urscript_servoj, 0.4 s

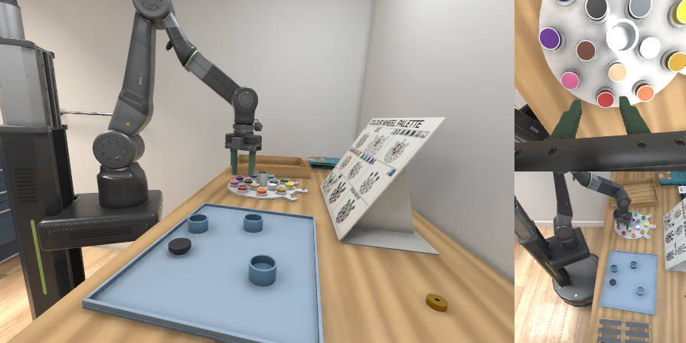R joints 8 23 103 0 54 -53, 432 -121 75, 1 0 -100, 70 -71 0, 52. Torso joints 355. Camera 227 -847 249, 32 92 -22, 95 -32 5
servoj([0.1480, 0.4009, 1.7981, 0.0035, 0.9364, -0.9290])
rq_move(135)
set_torso([0.355])

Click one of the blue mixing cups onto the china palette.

servoj([0.4013, 0.4512, 1.7338, 0.0023, 0.9520, -1.1939])
